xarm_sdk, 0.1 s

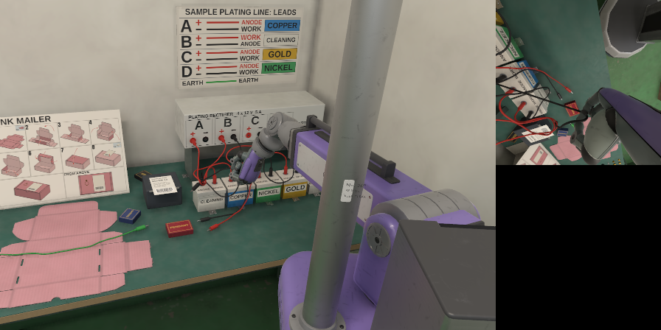R 563 340 227, 50 79 -34, -40 -14 -91, 0, tips 17 41 104, 20 50 102, 7 33 70, -8 28 64, -17 31 56. Base. Camera -518 303 819, 88 -1 -47, 2 -100 5
arm.set_servo_cartesian([563.1, 340.2, 227.2, -110.7, 14.5, -37.8])
arm.set_gripper_position(0)
arm.move_thumb(17.3, 40.9, 103.5)
arm.move_index(20.3, 50.0, 101.6)
arm.move_middle(6.8, 32.5, 70.1)
arm.move_ring(-7.9, 28.4, 64.4)
arm.move_little(-16.6, 30.5, 55.9)
base.move(0.0, 0.0, 0.0)

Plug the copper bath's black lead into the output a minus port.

arm.set_servo_cartesian([559.0, 335.8, 230.1, -112.4, 21.1, -44.8])
arm.set_gripper_position(3)
arm.move_thumb(19.1, 49.4, 97.9)
arm.move_index(21.9, 43.1, 96.0)
arm.move_middle(6.8, 32.1, 70.2)
arm.move_ring(-8.2, 28.5, 63.3)
arm.move_little(-15.8, 30.6, 57.6)
base.move(-0.2, 0.0, 0.0)
